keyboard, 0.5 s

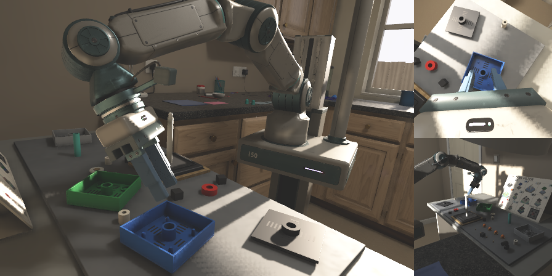R -55 181 374, 50 86 -8, -15 0 -99, 38. Camera 295, 2 26 97, 100 -7 0

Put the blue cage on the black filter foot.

> d3 f53 w3 j1
